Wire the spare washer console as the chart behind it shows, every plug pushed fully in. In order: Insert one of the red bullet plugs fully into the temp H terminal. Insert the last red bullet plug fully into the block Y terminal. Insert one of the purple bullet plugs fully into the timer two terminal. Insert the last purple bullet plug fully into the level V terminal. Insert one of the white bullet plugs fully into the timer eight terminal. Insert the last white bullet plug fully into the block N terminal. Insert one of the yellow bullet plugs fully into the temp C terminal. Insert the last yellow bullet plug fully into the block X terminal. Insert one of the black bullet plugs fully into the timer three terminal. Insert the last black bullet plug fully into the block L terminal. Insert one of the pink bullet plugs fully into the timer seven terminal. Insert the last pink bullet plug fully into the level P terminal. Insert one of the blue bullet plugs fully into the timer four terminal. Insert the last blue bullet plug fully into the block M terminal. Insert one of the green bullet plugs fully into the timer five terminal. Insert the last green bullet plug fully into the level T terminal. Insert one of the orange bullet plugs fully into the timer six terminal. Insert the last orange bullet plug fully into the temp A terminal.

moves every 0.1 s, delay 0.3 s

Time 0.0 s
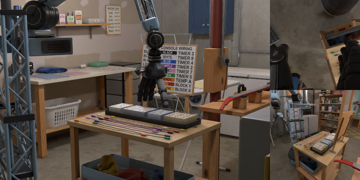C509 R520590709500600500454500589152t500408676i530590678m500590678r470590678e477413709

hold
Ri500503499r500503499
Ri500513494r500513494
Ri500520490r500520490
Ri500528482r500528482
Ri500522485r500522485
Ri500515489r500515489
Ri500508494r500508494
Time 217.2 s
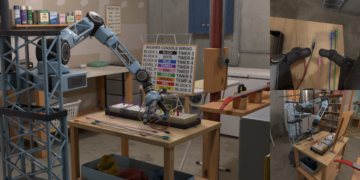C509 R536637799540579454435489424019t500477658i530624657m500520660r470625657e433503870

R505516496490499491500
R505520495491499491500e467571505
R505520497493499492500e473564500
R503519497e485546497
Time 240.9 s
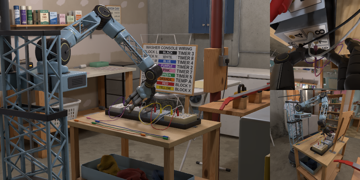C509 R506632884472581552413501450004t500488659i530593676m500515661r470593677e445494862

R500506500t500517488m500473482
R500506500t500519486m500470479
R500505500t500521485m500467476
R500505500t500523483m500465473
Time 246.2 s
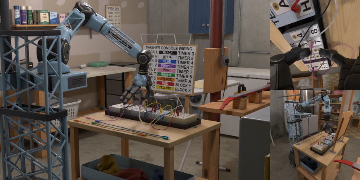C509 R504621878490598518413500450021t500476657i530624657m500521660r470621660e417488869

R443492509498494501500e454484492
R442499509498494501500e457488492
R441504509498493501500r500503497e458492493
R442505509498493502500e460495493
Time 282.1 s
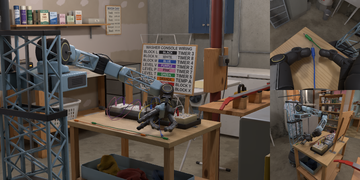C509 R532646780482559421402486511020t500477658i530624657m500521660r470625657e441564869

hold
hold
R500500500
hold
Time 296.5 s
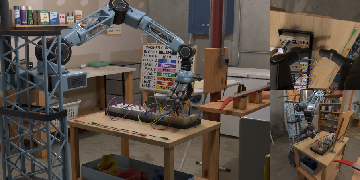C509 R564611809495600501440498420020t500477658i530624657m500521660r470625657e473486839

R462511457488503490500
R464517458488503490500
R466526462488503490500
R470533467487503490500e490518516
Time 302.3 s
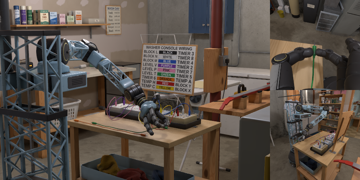C509 R535637767558557441437486424004t500484658i530595676m500511661r470595676e421543878

R496484512504500505500t500510494m500482488r500498501e513445489
R497485511503500504500i500499500r500499501
R496485511503500504500
R496485511503500504500
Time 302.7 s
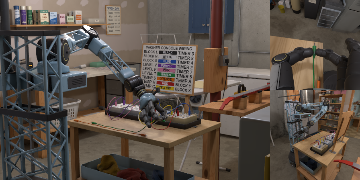C509 R533629774554564445438486423004t500484658i530595677m500511661r470595676e424521876

R496486511504501505500t500511493i500501500m500480486
R496487511504501505500t500512493m500479486
R497487511503500504500m500479485e529435456
R496487511503500504500t500515491m500475482e525444457
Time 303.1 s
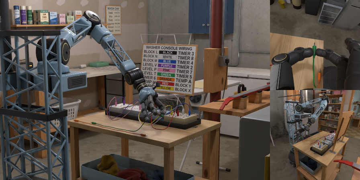C509 R531623778551569448439486422004t500484658i530594677m500511661r470594677e429499869

R496488511503500504500t500513493i500498500m500478485r500499500e523450457
R497488511504500504500t500512493e520455457
R496488512504500504500t500515491i500499500m500475482e518459456
R493486518505500506500t500512493i500499500m500480486r500499500e517457450
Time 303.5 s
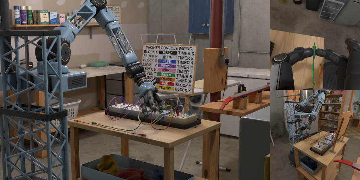C509 R529618783546574451440486422004t500484658i530595677m500511661r470594677e440473853

R491484524505500507500t500510494i500500501m500481487e517456445
R490483528506500508500t500512493i500501500m500478485r500501500e515460444
R487485536508500510500t500515491m500475482e514466445
R484488545509500512500t500517489m500472478
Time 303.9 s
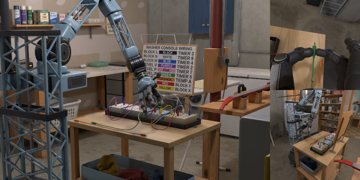C509 R527613788542579455440486421004t500484658i530593677m500511661r470593677e447456836

R482492551510500513500t500519487m500469475r500501500
R481497553511500514500t500521486m500467472
R481500554511500514500t500522485m500466470
R481501553511500514500
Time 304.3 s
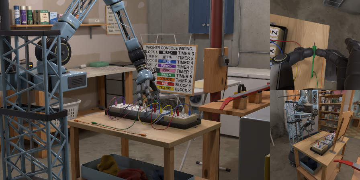C509 R522607803532587463442487419004t500484658i530594677m500511661r470594677e451442816

R482502551510500513500
R483502547510500512500e527508478
R484503545510500512500e534512473
R484502546510500513500e540517469
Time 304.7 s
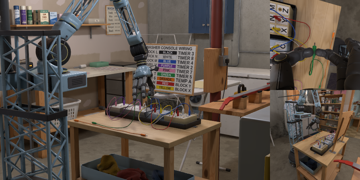C509 R516606821519595473444488418004t500484659i530594677m500511661r470595677e458440804

R483502549510500513500e543522471
R482502553511500513500e544527474
R481502553511500514500e544532477
R481503553512500514500e543537481
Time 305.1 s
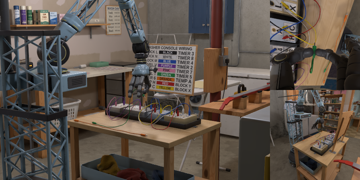C509 R508606843501599487446490416004t500484659i530594677m500511661r470595677e469444795

R481503554512500514500e542541485
R480504554511501514500e540545489
R480506553511501514500e539550493
R481512550511500513500e538555496
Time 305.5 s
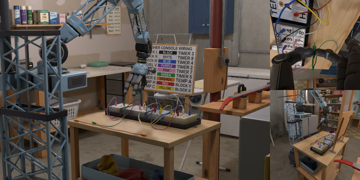C509 R501605864484599500448492415004t500484659i530594677m500511661r470595677e485455787

R483518546511500512500e536559497
R487525534509500511500e534562494
R491530523508501510500e532563488
R494532515508501509500e530566484
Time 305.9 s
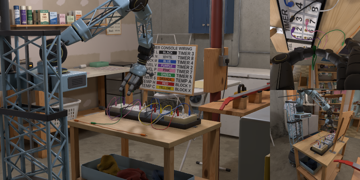C509 R493607885468594514449495414004t500484659i530594677m500511661r470595677e499473784

R496533510508501509500e527567480
R497532505507500508500e523567478
R499524502504500505500e515550483
R499516501t500521486m500467472r500499500e508532490
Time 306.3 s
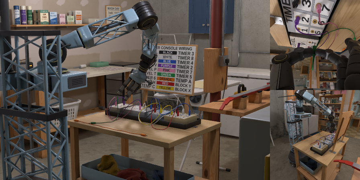C509 R489616896456587523450498414004t500484659i530594677m500511661r470595677e511496781

R498507501t500517489i500499500m500471477r500498500e503513496
Rt500514491i500496501m500475481r500497501e501505498
R500500500t500511494m500480486r500496501
Rt500510494i500499500m500481487r500499501
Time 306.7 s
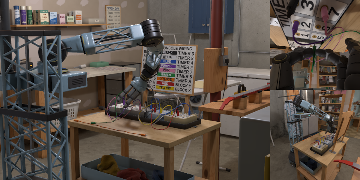C509 R489626898449581528450499413004t500484659i530594677m500511661r470594677e518517775

Ri500502500r500501500
R499501501501500500500
R499503504i500503499r500502499
R499506505502500499500e502512498
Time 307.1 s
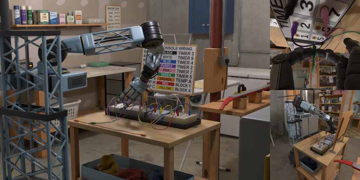C509 R488627898449581528450499413004t500484659i530590678m500511661r470591678e518518775

R500508503e503516495
R500508500e503516494
R500506500e502513495
R499505500e502513494
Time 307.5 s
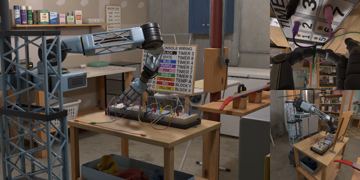C509 R488628899450581530450501413004t500484659i530594677m500511661r470593677e518520775

R500503498e502512493
R501500496t500512493m500481488e502509491
R501500497501500500500e502509491
R500500498e501506495
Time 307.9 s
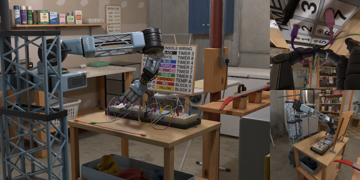C509 R488631899450581530450501413004t500484659i530594677m500511661r470594677e519526773

Re500502498
Re500503499
R500501500e501508497
R500503500e501510498
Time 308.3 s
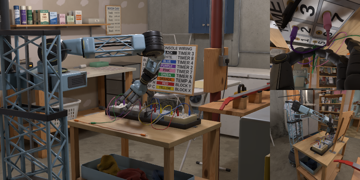C509 R489631898450581531450502413004t500484659i530594677m500511661r470594677e520529770

R500504500e501508499
R499504501e500504501
R499504500e500503501
R499506500e500505500
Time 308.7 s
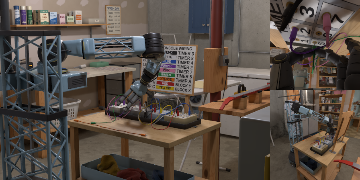C509 R489632898450581531450502413004t500484659i530594677m500511661r470594677e520532769

R501504500t500514491m500478485r500501499e500502500
R501505500t500516490m500475483e500503501
R500506500t500518488m500472479e500504500
R500504500t500520486m500469476
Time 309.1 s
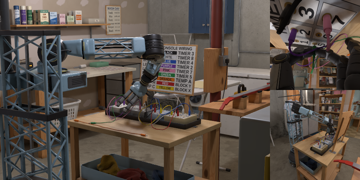C509 R488633898450581531450502413004t500484659i530594677m500511661r470594677e520534769

Rt500522484m500466473
Rt500523484m500465472
hold
hold
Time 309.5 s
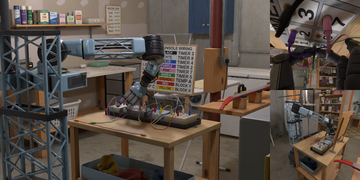C509 R488634898450581531450502413004t500484658i530594677m500511661r470595676e520534769

R500503500t500521485i500503498m500468475r500503499
R500502500498500499500t500512492i500515492m500481487r500514493
R500501500495500493500t500501498i500517491m500499497r500518490
R500499500492500487500t500497499i500523486m500506499r500522486
R498492501490500483500t500497499i500519487m500507499r500519487
R497485502489500483500t500496500i500513489m500508501r500513490
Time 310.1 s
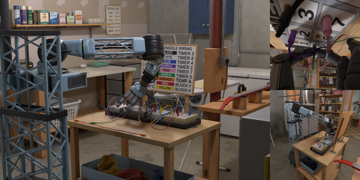C509 R489634898451582530450502413004t500484659i530602673m500511661r470602673e520534770

R496483503489500483500t500498500m500503500
R495485503489500484500t500503500m500498500
R496491503493500489500t500506500m500495500
R498497502
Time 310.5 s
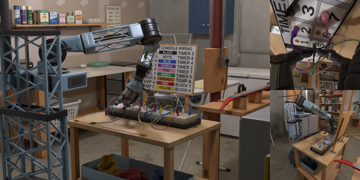C509 R488632898467592520450501413012t500481658i530622659m500517660r470622659e516515781

Rt500504500m500495500
R501501499t500503500m500495500
R499501500t500503500m500495500
Rt500503500m500495500
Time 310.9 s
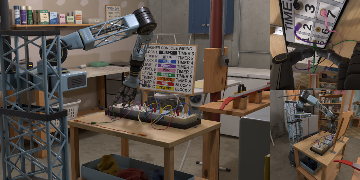C509 R487628899482598511450500413005t500485658i530619662m500514660r470624657e510501793

R500502500t500504500m500495500
Rt500504500m500495500
R500504500t500500499m500498499
R500507500t500508495i500503497m500485491r500497503
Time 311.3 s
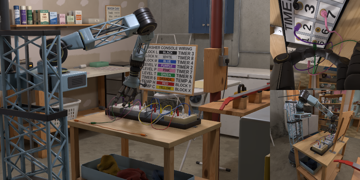C509 R487628899482598511450500413000t500488658i530619662m500510660r470624657e510501793

R500510500t500517488i500499500m500473480r500493506
R500510500t500523484i500496503m500465472r500493506
R500512499i500495504r500492506
R500513499i500496503m500465472r500492506
R500514499i500497502r500492506e502510502
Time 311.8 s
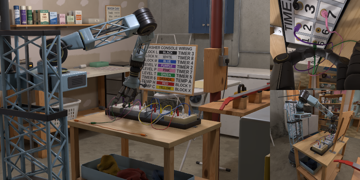C509 R487629899482598511450500413000t500487658i530618662m500510660r470624658e510501793

R499514499t500522484r500492505e502510502
Rr500492505e501509504
R499514499i500501499r500492505
Rr500492505
